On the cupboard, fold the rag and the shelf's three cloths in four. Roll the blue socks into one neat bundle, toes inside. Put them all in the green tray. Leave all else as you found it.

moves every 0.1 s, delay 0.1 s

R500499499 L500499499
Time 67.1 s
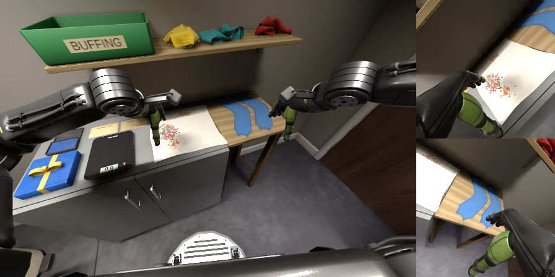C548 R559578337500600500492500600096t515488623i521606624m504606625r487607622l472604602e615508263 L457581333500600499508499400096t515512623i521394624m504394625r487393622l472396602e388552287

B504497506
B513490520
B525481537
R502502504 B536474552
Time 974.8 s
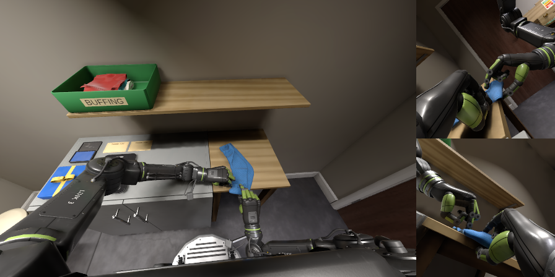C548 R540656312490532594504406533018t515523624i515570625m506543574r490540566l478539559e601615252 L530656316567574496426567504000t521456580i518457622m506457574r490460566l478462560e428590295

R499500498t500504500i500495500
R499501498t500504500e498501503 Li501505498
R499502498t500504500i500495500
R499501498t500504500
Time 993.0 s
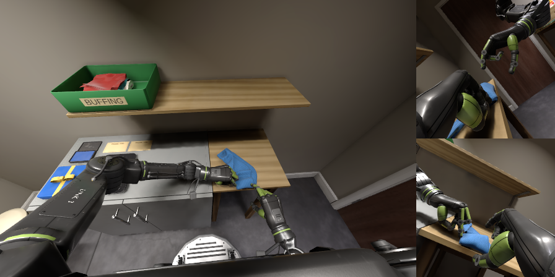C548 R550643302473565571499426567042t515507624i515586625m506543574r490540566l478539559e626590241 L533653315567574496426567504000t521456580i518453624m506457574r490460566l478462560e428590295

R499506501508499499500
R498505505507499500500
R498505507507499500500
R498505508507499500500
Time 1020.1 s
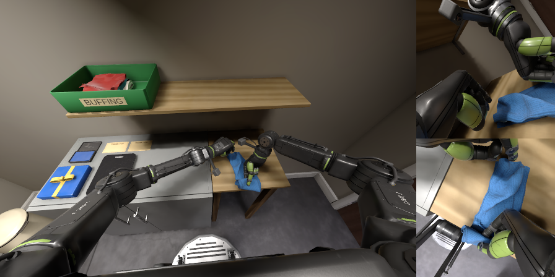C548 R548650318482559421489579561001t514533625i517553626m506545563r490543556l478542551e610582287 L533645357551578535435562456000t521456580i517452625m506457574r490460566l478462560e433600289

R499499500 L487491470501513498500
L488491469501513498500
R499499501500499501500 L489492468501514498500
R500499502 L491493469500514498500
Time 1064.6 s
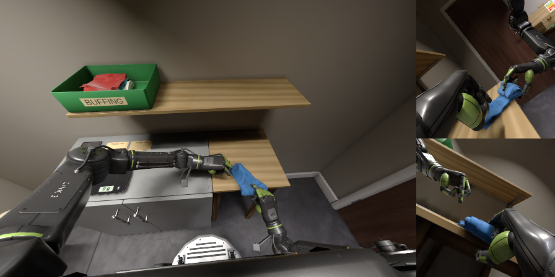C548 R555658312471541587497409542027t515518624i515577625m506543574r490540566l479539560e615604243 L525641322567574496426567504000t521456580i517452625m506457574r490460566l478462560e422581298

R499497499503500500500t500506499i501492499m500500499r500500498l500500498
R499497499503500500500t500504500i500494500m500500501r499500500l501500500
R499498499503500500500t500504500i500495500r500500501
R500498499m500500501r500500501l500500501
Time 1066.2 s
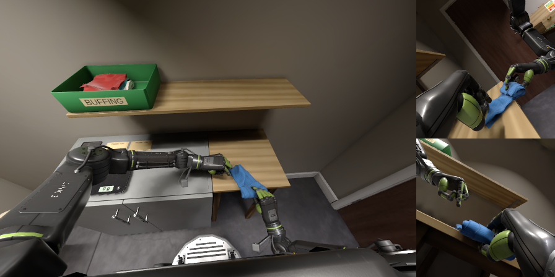C548 R555656311471534590497406534004t516533623i515562624m506543567r490540560l479540555e614606243 L525641322567574496426567504000t521456580i517452625m506457574r490460566l478462560e422581298

Rm500501501l500501500
Ri500499500m500500503r500501502l500500501
Rt500499500l501499502
Ri500499500m500500503r500500503l501499502
Rm500500503l500499502
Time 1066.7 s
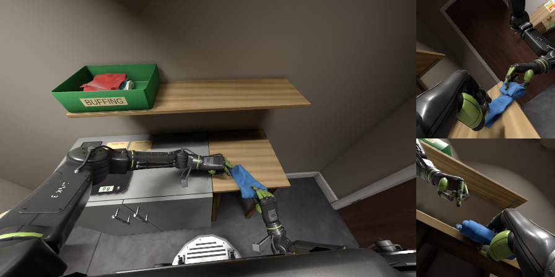C548 R555656311471534590497406534007t515531624i515564625m506543568r490541561l479540555e614605243 L525641322567574496426567504000t521456580i517452625m506457574r490460566l478462560e422581298

Ri500499500r500499502
Rm500500502l500500501
Rr500500501l501500501
R499498499t500504500i501494499
R499496499t500508498i501490497m500500498r500501498l500500499
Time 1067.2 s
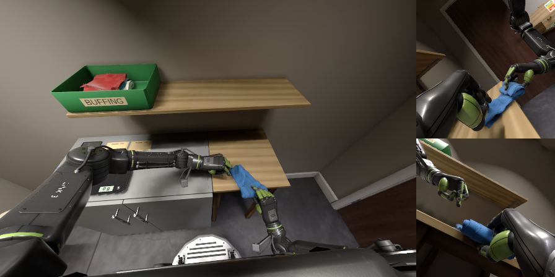C548 R555656311471534590497406534008t515530624i515565626m507543572r490540564l479539557e614605243 L525641322567574496426567504000t521456580i517452625m506457574r490460566l478462560e422581298

Rt501510498i502489497m500500497l500500498
Rt501509497i502490497m500500497r499500497l501500498
Rm500500497r499500497l501501498
Ri501491497m500500497l501501498
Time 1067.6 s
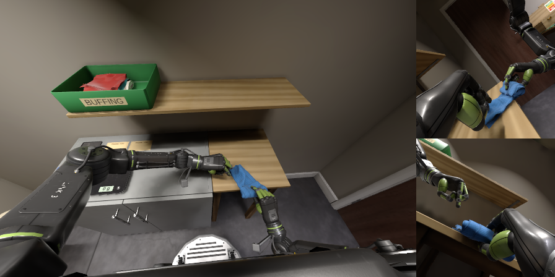C548 R555655311471534590497406534002t516535623i516561625m507543568r490541561l479539556e614605243 L525641322567574496426567504000t521456580i517452625m506457574r490460566l478462560e422581298

Rt500507498m500500497r500501497l500500498
Rm500500497l500500498
Rr500501497l500500498
Rm500501498l500501498
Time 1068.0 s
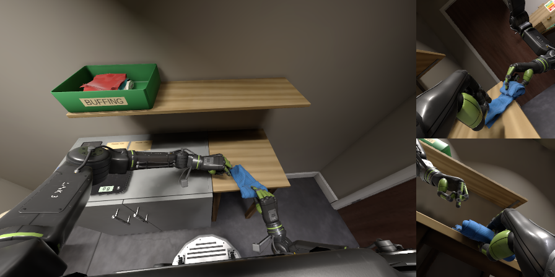C548 R555655311471534590497406534002t516535623i516561625m507544564r490542558l479540553e614605243 L525641322567574496426567504000t521456580i517452625m506457574r490460566l478462560e422581298

Rr500501498
R499498500499500500500m500501499r500501499l500501499
R499496500498499500500
R500494500496499499500
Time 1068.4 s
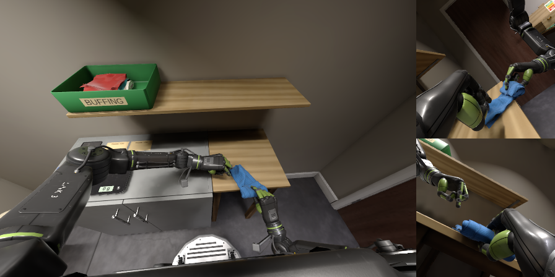C548 R555655312471535589497407535002t516535623i516561625m507545563r490543556l478541551e614605243 L525641322567574496426567504000t521456580i517452625m506457574r490460566l478462560e422581298

R499493500493498498500
R499492500491498498500
R499492500491498498500
R499493501490497498500
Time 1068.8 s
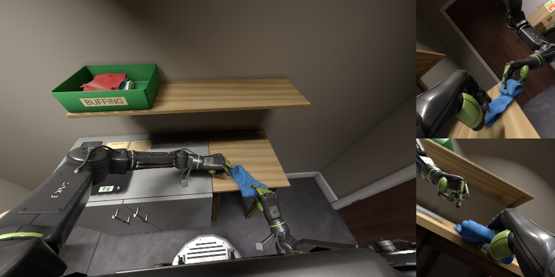C548 R554653312470545584494411546002t516535623i516560625m507545563r490543556l478541551e619600244 L525641322567574496426567504000t521456580i517452625m506457574r490460566l478462560e422581298

R499493502490497498500
R499493502489498497500
R499494502488498497500
R499493502487498497500
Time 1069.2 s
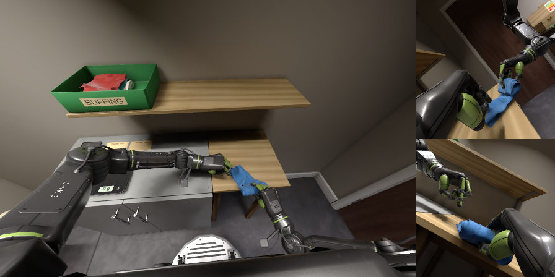C548 R554651313469560574489421560002t516535623i516560624m507545563r490543556l478541551e624592245 L525641322567574496426567504000t521456580i517452625m506457574r490460566l478462560e422581298

R498493503486498496500
R498493504485498495500
R498494504485498495500
R498494504485498496500
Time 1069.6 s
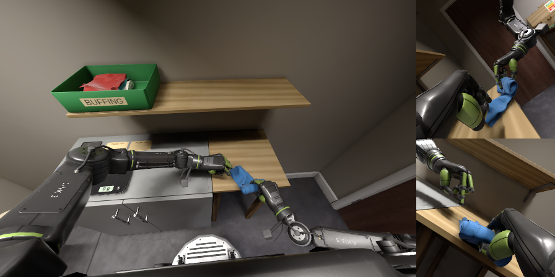C548 R554650314472577558483437575002t516535623i516560624m507545563r490543556l478541551e628584247 L525641322567574496426567504000t521456580i517452625m506457574r490460566l478462560e421581298

R498494504484498495500
R498494504483498495500
R497494505484498495500
R497495505484498495500
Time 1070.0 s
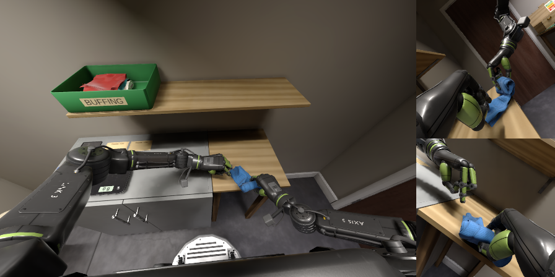C548 R553648316476590536477459588003t516534623i516560624m507545563r490543556l478541551e631577250 L525641322567574496426567504000t521456580i517452625m506457574r490460566l478462560e421581297

R498497504484499495500
R499497504485499495500
R498498504485499495500
R498498504485499495500
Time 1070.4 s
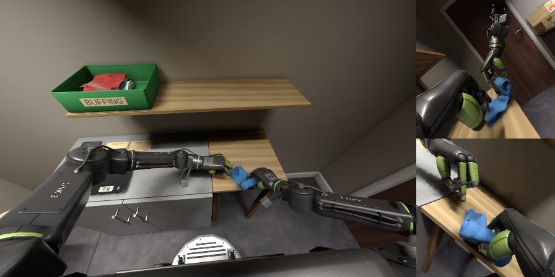C548 R553647317483598514473482594003t516534623i516560624m507545563r490543556l478541551e631573255 L525641322567574496426567504000t521456580i517452625m506457574r490460566l478462560e421581297

R498499504486499495500
R498500504485499495500
R498499505484499495500
R498500505484499494500
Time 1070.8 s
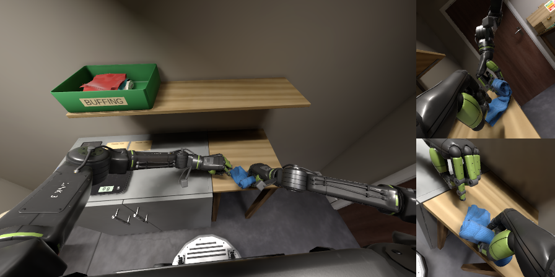C548 R553648318490599491471506595003t515534623i516559624m507545563r490543556l478541551e629573263 L525641322567574496426567504000t521456580i517452625m506457574r490460566l478462560e421581297

R498500504484499494500e488502525
R497500504484499494500
R497500505484499494500
R497501505484499494500
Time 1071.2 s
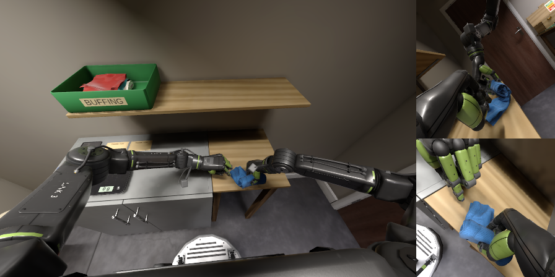C548 R552648320498594466471532590003t515534623i516559624m507545563r490543556l478541551e624574273 L525641322567574496426567504000t521456580i517452625m506457574r490460566l478462560e421581297

R498501505484499493500
R498501504485499494500
R498501504485499494500
R498501504486499494500
